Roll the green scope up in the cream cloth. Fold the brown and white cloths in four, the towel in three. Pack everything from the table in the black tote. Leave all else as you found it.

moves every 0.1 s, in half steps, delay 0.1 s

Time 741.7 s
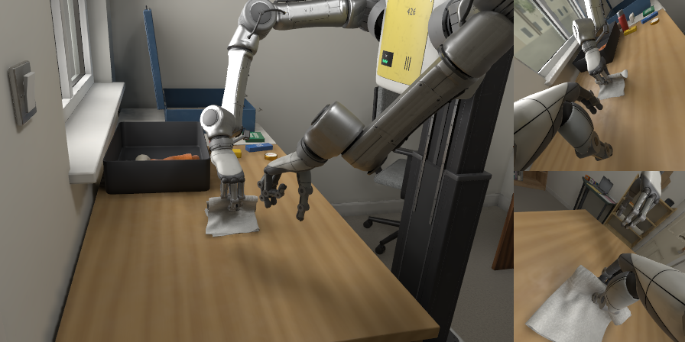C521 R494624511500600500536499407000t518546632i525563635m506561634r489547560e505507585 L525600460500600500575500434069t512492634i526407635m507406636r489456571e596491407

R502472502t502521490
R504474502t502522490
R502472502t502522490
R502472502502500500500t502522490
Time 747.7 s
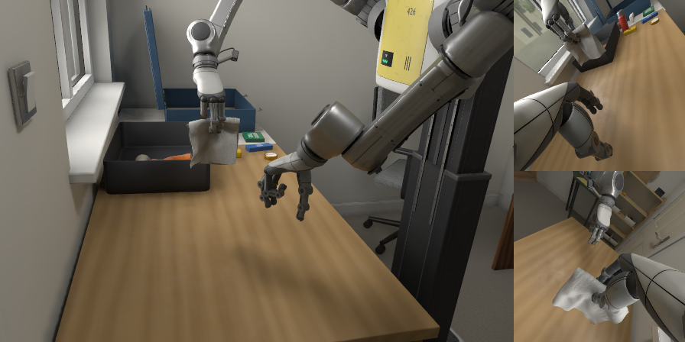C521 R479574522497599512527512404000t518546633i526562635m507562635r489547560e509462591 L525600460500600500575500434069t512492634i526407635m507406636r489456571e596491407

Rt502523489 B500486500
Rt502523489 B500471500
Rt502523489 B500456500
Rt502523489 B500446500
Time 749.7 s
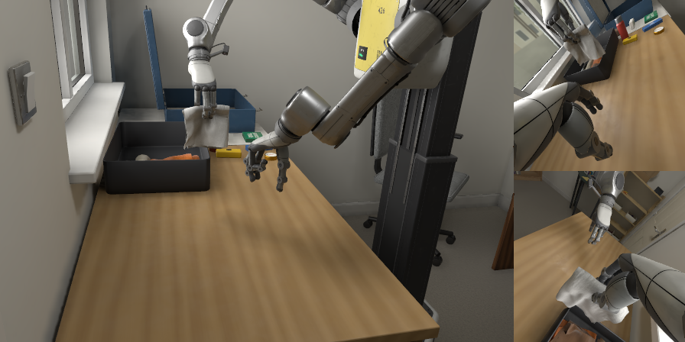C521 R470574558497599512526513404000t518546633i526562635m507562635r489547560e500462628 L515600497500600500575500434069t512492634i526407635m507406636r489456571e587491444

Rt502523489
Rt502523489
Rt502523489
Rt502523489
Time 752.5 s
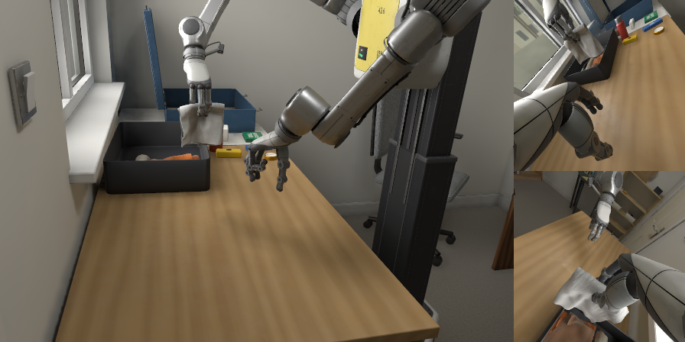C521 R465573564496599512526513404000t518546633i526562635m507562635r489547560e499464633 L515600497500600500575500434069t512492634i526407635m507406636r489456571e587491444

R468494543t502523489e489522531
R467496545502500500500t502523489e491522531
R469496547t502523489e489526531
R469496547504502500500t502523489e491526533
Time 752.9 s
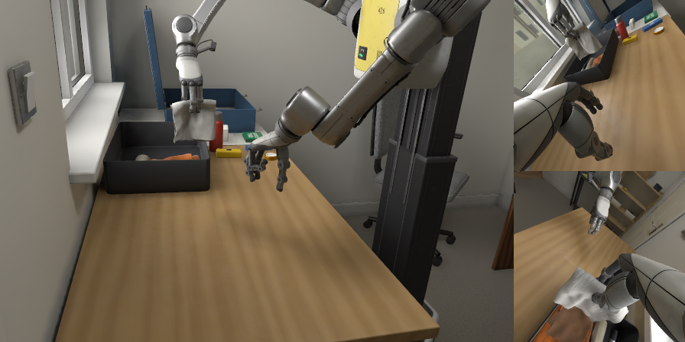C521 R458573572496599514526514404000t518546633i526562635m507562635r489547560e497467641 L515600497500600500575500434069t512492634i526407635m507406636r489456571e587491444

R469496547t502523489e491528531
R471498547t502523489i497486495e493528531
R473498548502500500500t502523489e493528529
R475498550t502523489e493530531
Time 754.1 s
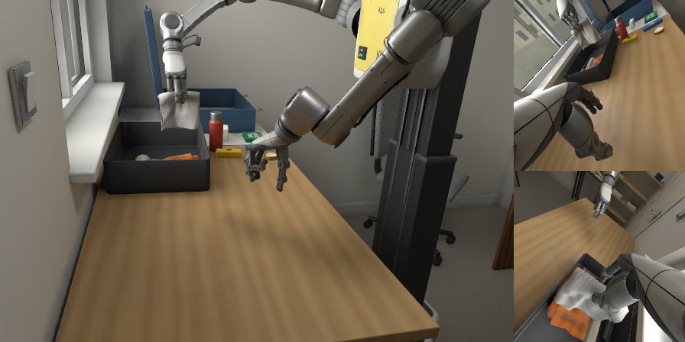C521 R442573603496598519523519405000t518546633i526562635m507561635r489547560e495479664 L515600497500600500575500434069t512492634i526407635m507406636r489456571e587491444

R489502553t502523489e503524528
R488504555502502500500t502523489e502516520
R488504555504502502500t502523489e502512518
R491506553t502523489e502512516
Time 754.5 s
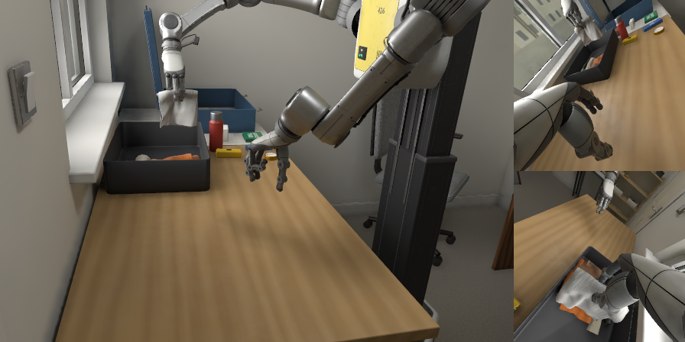C521 R438573614496598520522521405000t518546633i526562635m507561635r489547560e495483671 L515600497500600500575500434069t512492634i526407635m507406636r489456571e587491444

R493506554502502500500t502523489e502514516
R492506556504502500500t502523489
R491508553t502523489
R491510553504502500500t502523489
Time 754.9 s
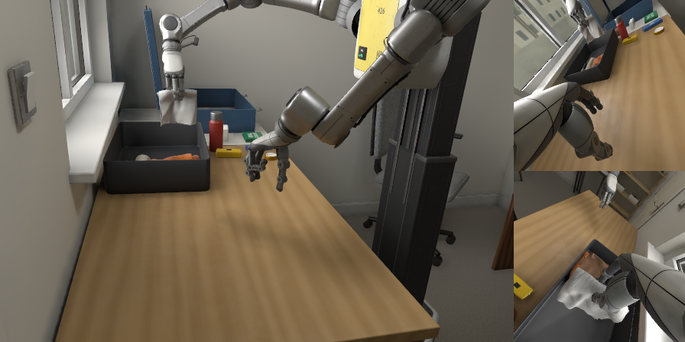C521 R436575625495597523520523405000t518546633i526562635m507561635r489547560e497484676 L515600498500600500575500434069t512492634i526407635m507406636r489456571e587491444

R493512554t502523489
R493512552504502502500t502523489
R493512552504500502500t502523489
R493514552504500500500t502523489
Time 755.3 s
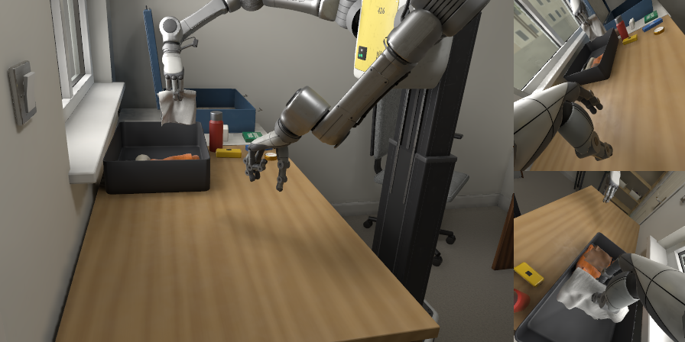C521 R434578635495597525519525405000t518546633i526562635m507561635r489547560e498486680 L515600498500600500575500434069t512492634i526407635m507406636r489456571e587491444

R493520550504500500500t502523489e499532508
R493526546504500500500t502523489e501536508
R494530544504500500500t502523489e498538502
R494534542506500503500t502523489e498536500
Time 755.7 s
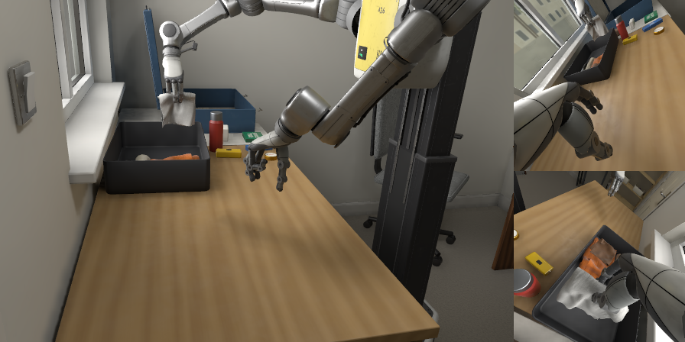C521 R432583646495596527519527406000t518546633i526562635m507561635r489547560e498491684 L515600498500600500575500434069t512492634i526407635m507406636r489456571e587491444

R496538536506500503500t502523489e496536496
R499542528t502523489
R498546520504500500500t502523489
R501552512506500501500t502523489
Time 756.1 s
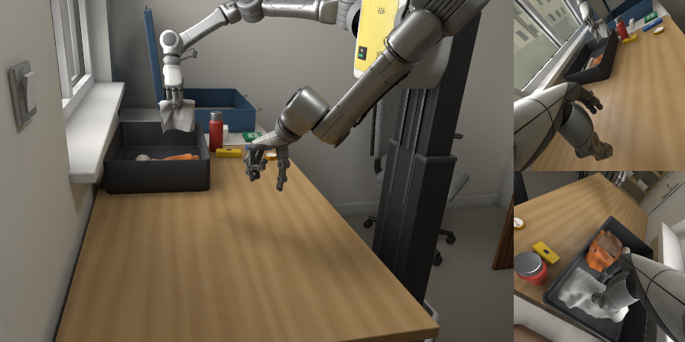C521 R430591652494595530519530407000t518546633i526562635m507561635r489547560e498497684 L515600498500600500575500434069t512492634i526407635m507406636r489456571e587491444

R501548508506500503500t502523489
R502542504504500502500t502523489
R504532504t502523489
R502522502502500502500t502523489
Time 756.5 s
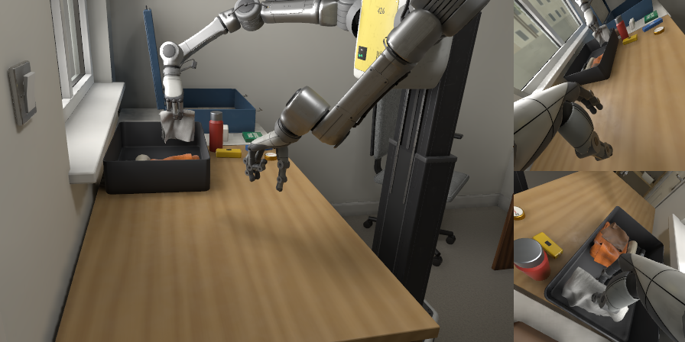C521 R430601654494594533519533408000t518546633i526562635m507561635r489547560e498504682 L515600498500600500575500434069t512492634i526407635m507406636r489456571e587491444

R504514500t502523489
Rt502523489
Rt502523489
R502496500t502523489
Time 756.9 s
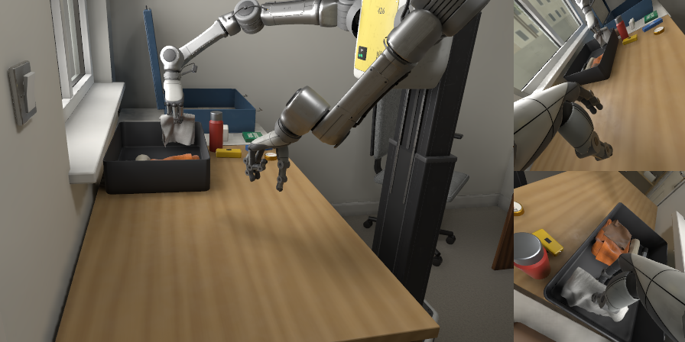C521 R430604654493594533519534408000t518546633i526562635m507561635r489547560e497507681 L515600498500600500575500434069t512492634i526407635m507406636r489456571e587491444

Rt502523489
Rt502523489
Rt502523489
Rt502523489
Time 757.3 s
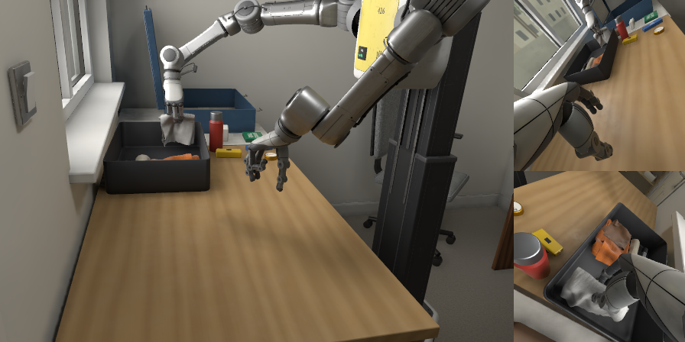C521 R430604654493594533519534408000t518546633i526562635m507561635r489547560e497507681 L515600498500600500575500434069t512492634i526407635m507406636r489456571e587491444

Rt502523489
R504496498t502523489
Rt502523489
Rt502523489
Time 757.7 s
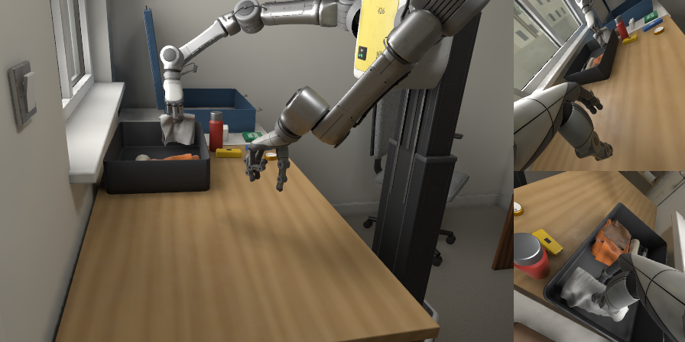C521 R430604654493594533519534408000t518546633i526562635m507561635r489547560e497507681 L515600498500600500575500434069t512492634i526407635m507406636r489456571e587491444

Rt502523489
Rt502523489
Rt502523489
Rt502523489
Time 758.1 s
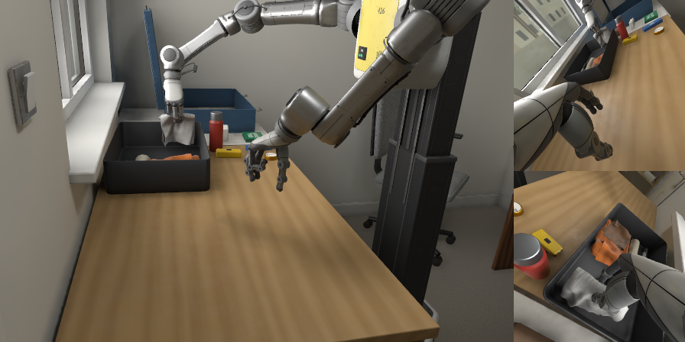C521 R430604654493594533519534408000t518546633i526562635m507561635r489547560e497507681 L515600498500600500575500434069t512492634i526407635m507406636r489456571e587491444

Rt502523489
Rt502523489
Rt502523489
Rt502523489
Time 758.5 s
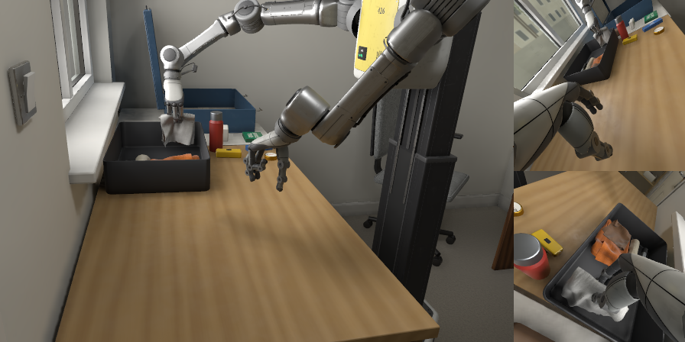C521 R430604654493594533519534408000t518546633i526562635m507561635r489547560e497507681 L515600498500600500575500434069t512492634i526407635m507406636r489456571e587491444

Rt502523489
Rt502523489
Rt502523489
Rt502523489
Rt502523489
Rt502523489
R504500504t502523489
R503502508t502523489
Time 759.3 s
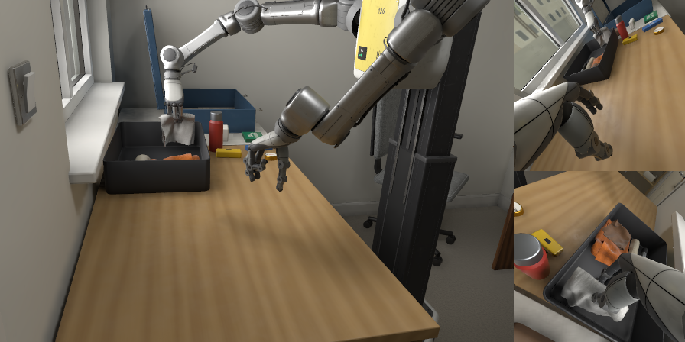C521 R430604654493594533519534408000t518546633i526562635m507561635r489547560e497507681 L515600498500600500575500434069t512492634i526407635m507406636r489456571e587491444

R501506514t502523489
R500510516502500498500t502523489
R500516516t502523489
R503520510504500500500t502523489
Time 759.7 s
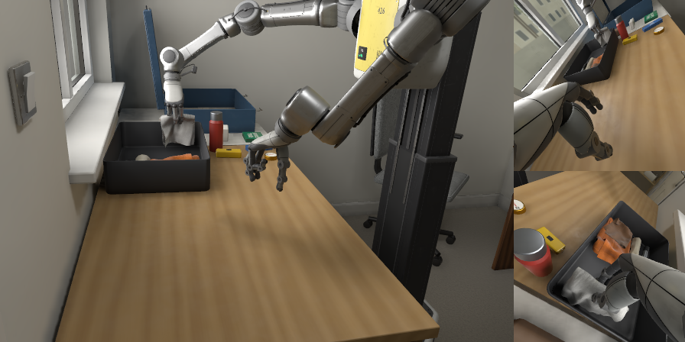C521 R430606657494594534519535408000t518546633i526562635m507561635r489547560e498509681 L515600498500600500575500434069t512492634i526407635m507406636r489456571e587491444

R504522502t502523489
R505520492504500502500t502523489
R508516485t502523489
R508512481504500500500t502523489
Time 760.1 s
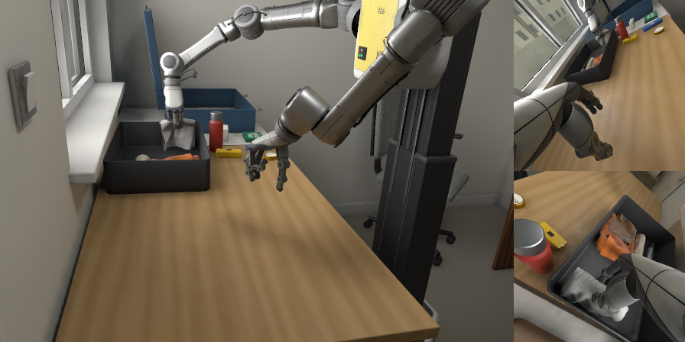C521 R430610656493593536519537409000t518546633i526562635m507561635r489547560e497512679 L515600498500600500575500434069t512492634i526407635m507406636r489456571e587491444

R508510479t502523489
R507506475t502523489
R509504475t502523489
R508504477502498502500t502523489
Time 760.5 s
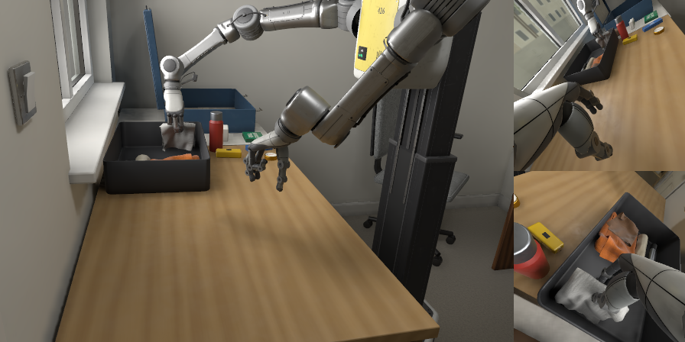C521 R431613652493592537518538409000t518546633i526562635m507561635r489547560e497513677 L515600498500600500575500434069t512492634i526407635m507406636r489456571e587491444

R508508479t502523489
R506508477502500500500t502523489
R508510477t502523489
R508510479502500500500t502523489
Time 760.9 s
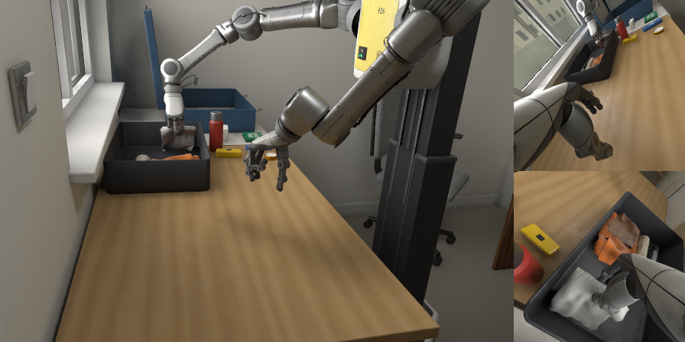C521 R432615646493592539519539410000t518546633i526562635m507561635r489547560e496513674 L515600498500600500575500434069t512492634i526407635m507406636r489456571e587491444

R508512481504500502500t502523489
R506512479t502523489
R508514479502500500500t502523489
R508514481504500500500t502523489
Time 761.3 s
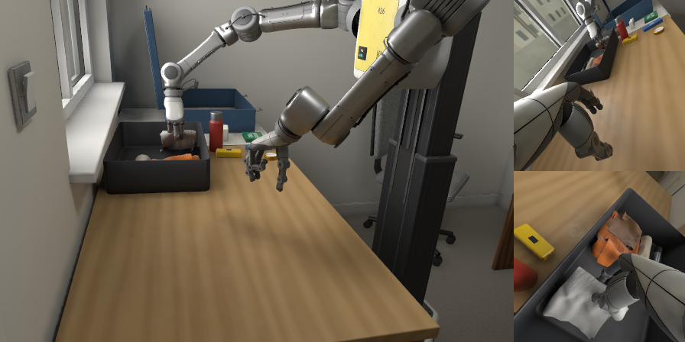C521 R433618642492591540519541411000t518546633i526562635m507561635r489547560e495514671 L515600498500600500575500434069t512492634i526407635m507406636r489456571e587491444

R506514480t502523489
R506512479504500502500t502523489
R508514481t502523489
R508514481504500500500t502523489
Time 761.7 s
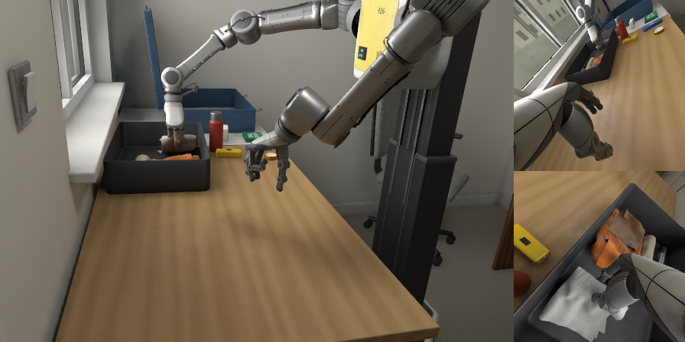C521 R434621638491590543518544412000t518546633i526562635m507561635r489547560e495516667 L515600497500600500575500434069t512492634i526407635m507406636r489456571e587491444

R506514482504500500500t502523489
R506514480504500500500t502523489
R508514481504500502500t502523489
R508514481504500502500t502523489
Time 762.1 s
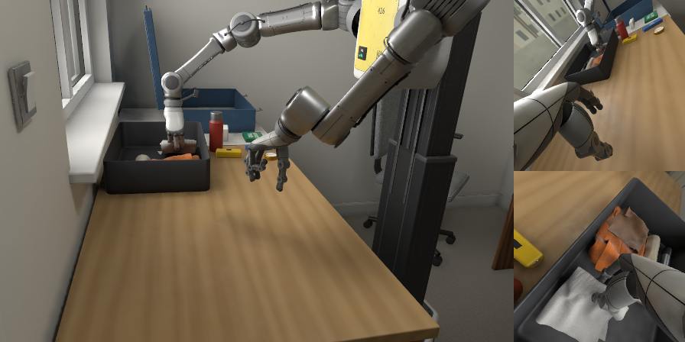C521 R434624634491589545518546413000t518546633i526562635m507561635r489547560e495519663 L515600497500600500575500434069t512492634i526407635m507406636r489456571e587491444

R508514479t502523489
R508514479504500500500t502523489
R508512483t502523489
R506508484t502524489e506528480
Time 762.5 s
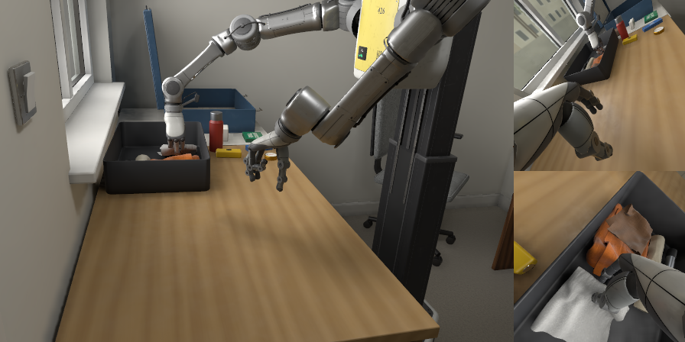C521 R435628630491587548518549414000t518546633i526562635m507561635r489547560e495521659 L515600497500600500575500434069t512492634i526407635m507406636r489456571e587491444

R505506488502500500500t502523489e508528485
R507506493t502524489m499486493e505524486
R505502494t502524489e503518488
Rt502524489e503512492
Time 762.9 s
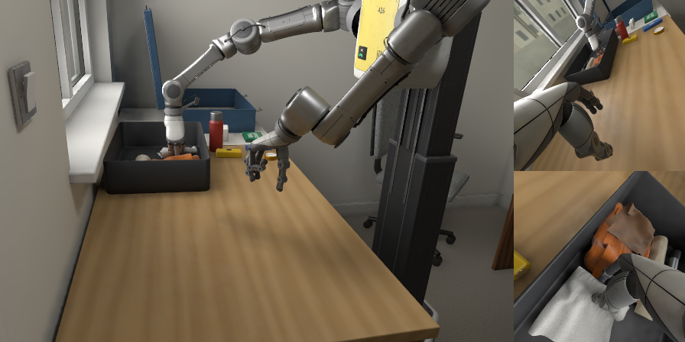C521 R436629627491587549518550415000t518546633i526562635m508561635r489547560e495524656 L515600497500600500575500434069t512492634i526407635m507406636r489456571e587491444

Rt502524489i497486494
Rt502524489
Rt502524489
Rt502524489
Rt502523489
R504498502498500502500t501515494i499490497m498491496r500498503
R504498500494498501500t500502499i500497499m498497499r500499505
R502496500492498499500t498490501i500504500m499504500r500497508
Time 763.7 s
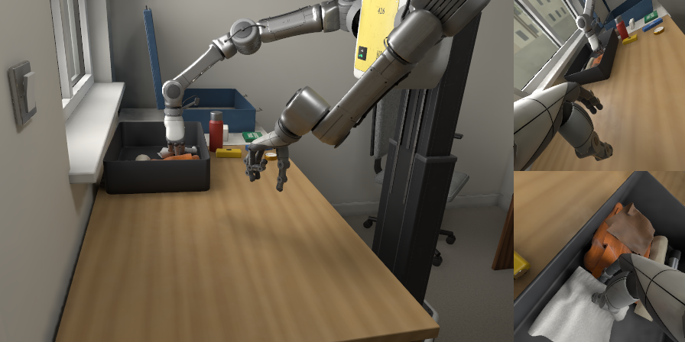C521 R436629627490587548517549415000t518546633i525561635m508561635r489546561e495524657 L515600497500600500575500434069t512492634i526407635m507406636r489456571e587491444

R502496498490500499500t499493501i500501500m500501500r500499506
R502496496488500499500t498491501i500505500m500505500r500499505
R505496494488500499500t499496501i500502500m500502500
R505494494488500497500t499495500i500505500m500505500r500499502
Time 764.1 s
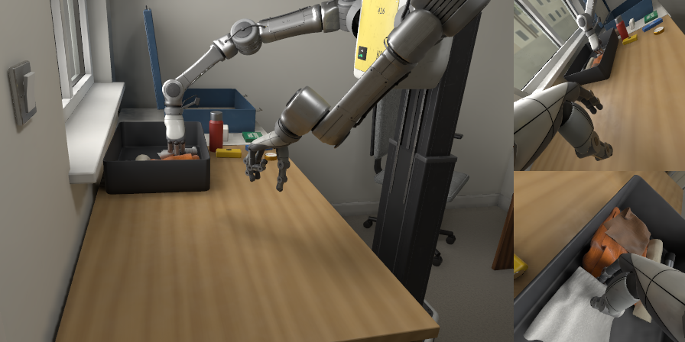C521 R436629626491590542518543412010t516537634i526564635m507564635r489544569e496525659 L515600497500600500575500434069t512492634i526407635m507406636r489456571e587491444

R505494494488500497500t500499500i500502500m500502500
R505494494488500497500t499496500i500504500m500504500
R505496494488500499500t500499500i500501500m500501500
R505494494488500499500t499496500i500504500m500504500
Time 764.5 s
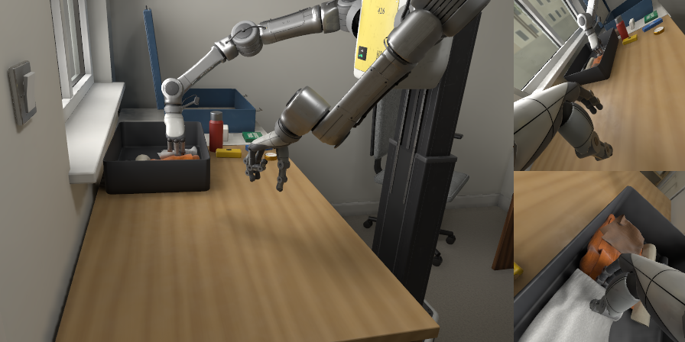C521 R436629624493593535519535409019t516533634i525568635m507568635r489543571e496527662 L515600497500600500575500434069t512492634i526407635m507406636r489456571e587491444

R505494494488500499500t500499500i500501500m500501500
R505492492488500497500t499496500i500504500m500504500
R507494493488500497500t500498500i500501500m500501500
R505492490488500499500t500497500i500503500m500503500
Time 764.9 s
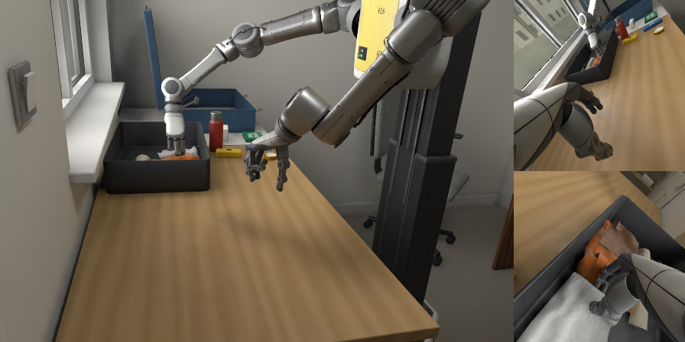C521 R437628622494596527520527406025t515530634i526571635m507571635r489543571e497528664 L515600497500600500575500434069t512492634i526407635m507406636r489456571e587491444

R505490492488500499500
R505488488488500497500
R507488489488500497500t500499500i500501500m500501500
R507486487490500499500
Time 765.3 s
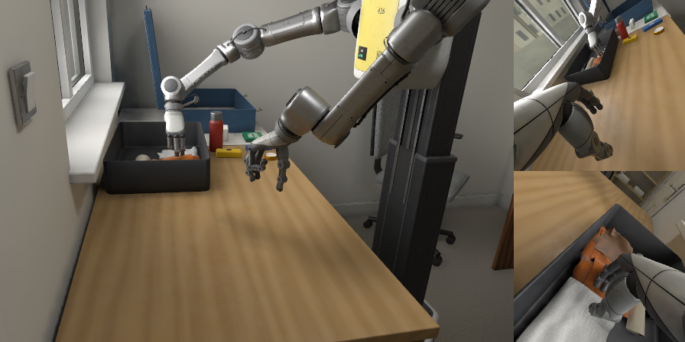C521 R437626619496598519520519404030t515528634i526574635m507574635r489543571e498529665 L515600497500600500575500434069t512492634i526407635m507406636r489456571e587491444

R507482487490500499500t500499500m500501500
R505476490492500497500
R505470494494502497500t500499500i500501500
R504466496
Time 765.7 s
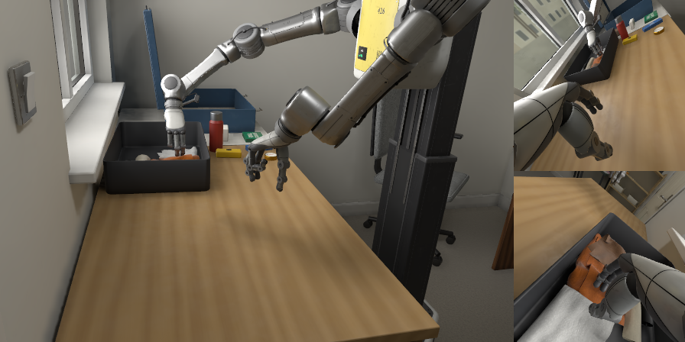C521 R438623616497599512521512403032t515527634i526575635m507575635r489543571e498528667 L515600497500600500575500434069t512492634i526407635m507406636r489456571e587491444

R504468498498500500500t500499500i500501500m500501500
R502466500t500499500
R504466500t500498500i500501500m500502500
R504466504m500501500
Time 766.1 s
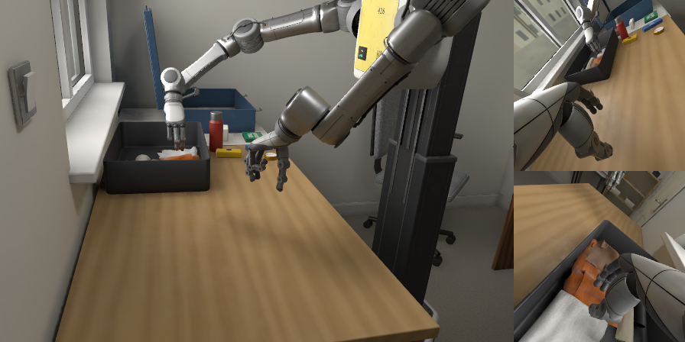C521 R438617615498599511520511403034t515526634i526576635m507576635r489543571e497523670 L515600497500600500575500434069t512492634i526407635m507406636r489456571e587491444

R501468506i500502500m500501500
R501468508t500499500i500501500
R501470510t500499500i500501500m500501500
R501470512502500500500t500499500i500501500
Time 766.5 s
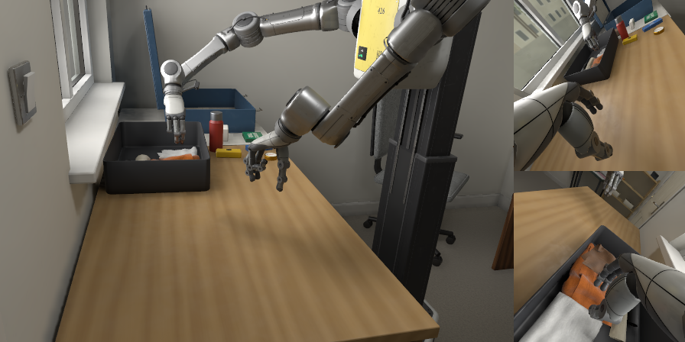C521 R438610616498599511520511403037t514524634i526577635m507577635r489543571e497518673 L515600497500600500575500434069t512492634i526407635m507406636r489456571e587491444

R501470512t500498500m500502500
R501470514502500500500i500501500
R500472516502500500500i500501500
R498474516
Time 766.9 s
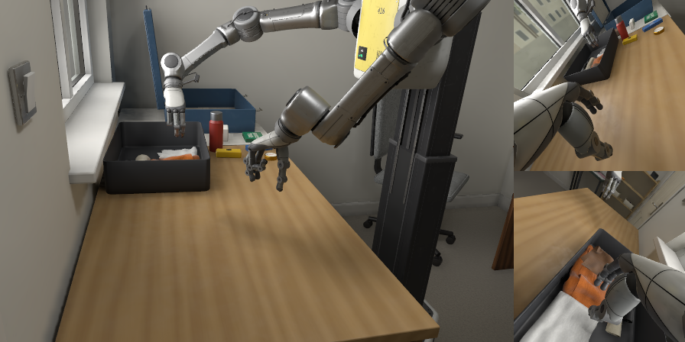C521 R438605619497599512520512403040t514523634i526578635m507579635r489543571e496513676 L515600497500600500575500434069t512492634i526407635m507406636r489456571e587491444

R501480514502500500500
R501486510
R501488508502500500500
hold
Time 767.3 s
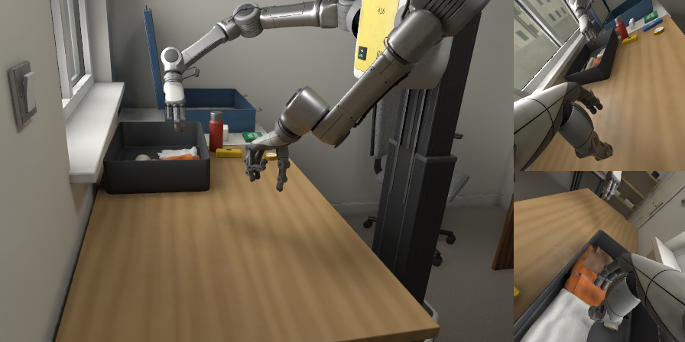C521 R437601621497599513520513403041t514522634i526579635m507579635r489543571e497510678 L515600498500600500575500434069t512492634i526407635m507406636r489456571e587491444

hold
hold
R508486505498506498500t500499500i500501500m500501500
R515474510496514496500
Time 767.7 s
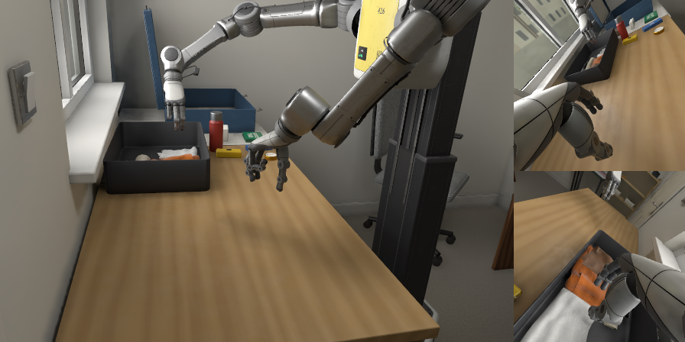C521 R437600622497599514520514403041t514522634i526579635m507579635r489543571e497509678 L515600497500600500575500434069t512492634i526407635m507406636r489456571e587491444

R523462514495522493500t500497500i500502500m500502500
R528458517495528491500t500498500
R532454519493530489500t499496500i500503500m500503500
R534456520493532487500t500499500i500501500m500501500
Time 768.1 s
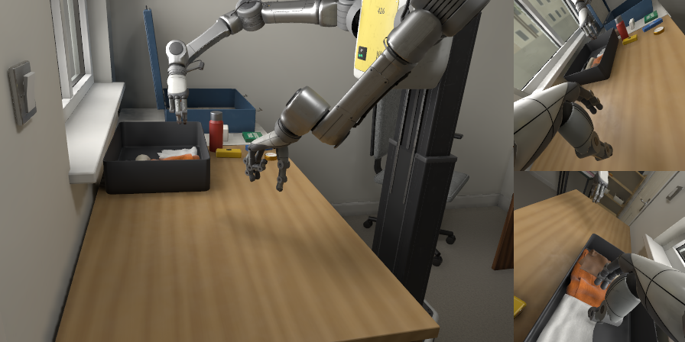C521 R441594624503599511506511401045t514520634i526581635m507581635r489543571e499503686 L515600498500600500575500434069t512492634i526407635m507406636r489456571e587491444

R534462522493532487500t499496500i500504500m500504500
R534468523493532489500t500499500i500501500m500501500
R536474524491532489500t499496500i500504500m500504500
R538480524491532489500t500499500i500501500m500501500
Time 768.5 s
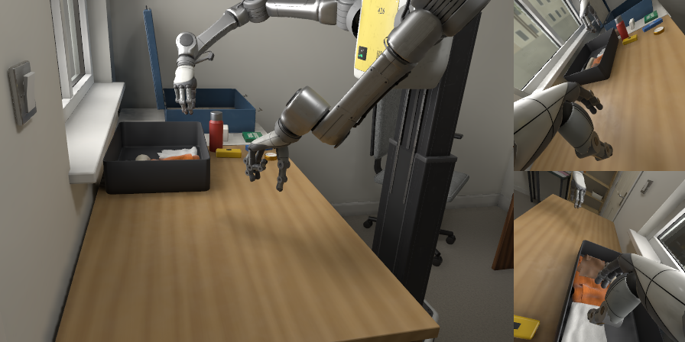C521 R448586628513599504484506401051t513517634i526584635m507585635r489543571e504496697 L515600498500600500575500434069t512492634i526407635m507406636r489456571e587491444

R542482526491532489500t499497500i500504500m500503500
R541482528491532489500t500499500i500501500m500501500
R543484528491532487500t500497500i500503500m500503500
R545486529491532487500t500499500i500501500m499501500
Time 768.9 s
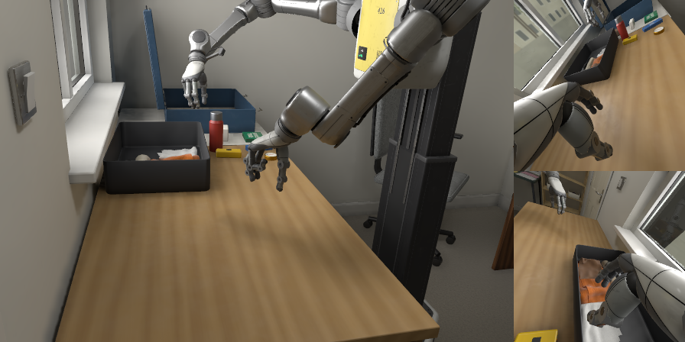C521 R456582633520598494462503407056t513515634i526587635m507587635r489543571e512492708 L515600498500600500575500434069t512492634i526407635m507406636r489456571e587491444

R545488531491532489500t500497500i500503500m499503500
R545488531491532489500t500499500i500501500m500501500
R545490531489530489500t500497500i500503500m500503500
R543490530489530491500t500498500i500501500m500501500
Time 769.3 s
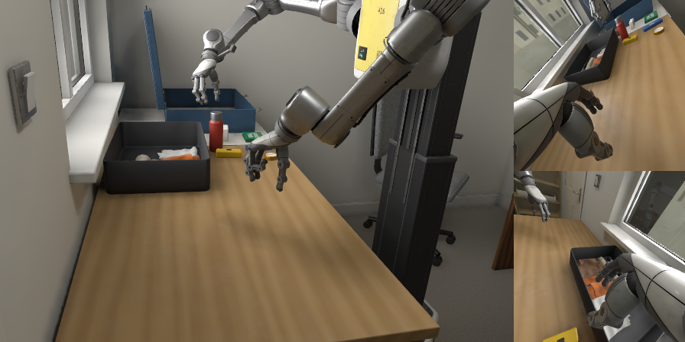C521 R465579638526595483442501419061t512512634i526590636m507590635r489543571e521489718 L515600498500600500575500434069t512492634i526407635m507406636r489456571e587491444

R541492532491532491500t500497500i500503500m500503500
R539494532491532491500i500501500m500501500
R537496532489532491500t500498500i500502500m500503500
R535498530487532493500t500498500i500502500m500502500
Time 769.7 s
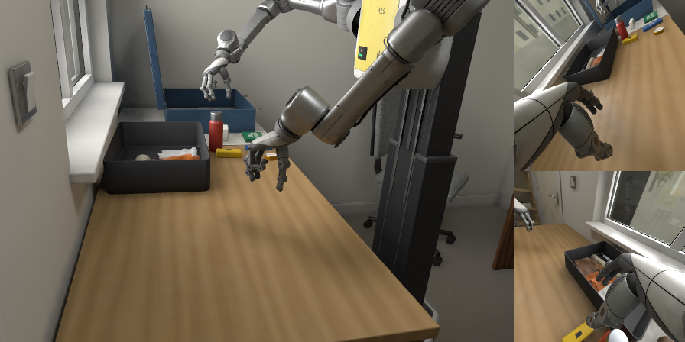C521 R473578644526592470425500434066t512510634i526592636m507592635r489543571e532487726 L515600498500600500575500434069t512492634i526407635m507406636r489456571e587491444

R531500529487532493500m500502500
R529502531486530495500t500498500i500502500m500502500
R525504531486528495500
R525506531488528495500
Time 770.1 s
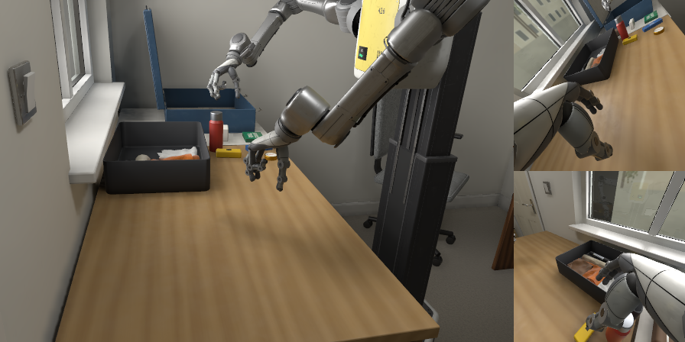C521 R479578650523587456412499453070t512508634i526594636m507594635r489543571e544488734 L515600498500600500575500434069t512492634i526407635m507406636r489456571e586491444

R521506526488524497500t500499500i500501500
R520508524490522497500
R518510524490520497500
R518510524488520499500t500499500i500501500m500501500
